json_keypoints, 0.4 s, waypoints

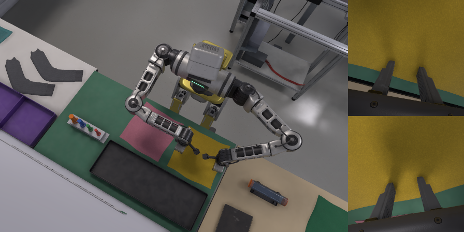R 352 69 13, 0 -1 -100, 100 -4 0, 40. L 347 278 14, 0 0 -100, -99 -10 0, 40. Base. Camera 713 153 1382, -34 -14 -93, -48 87 4
{"right": {"points": [351.7, 69.8, 133.4, 321.9, 70.2, 13.4, 381.5, 68.1, 13.4]}, "left": {"points": [346.9, 278.2, 133.5, 317.1, 275.3, 13.5, 376.8, 281.5, 13.6]}, "base": [0.0, 0.0, 0.000]}

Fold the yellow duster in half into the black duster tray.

{"right": {"points": [352.1, 69.9, 131.4, 327.1, 70.1, 11.4, 376.7, 68.3, 11.3]}, "left": {"points": [347.1, 278.4, 130.5, 322.6, 275.7, 10.4, 372.2, 281.5, 10.5]}}
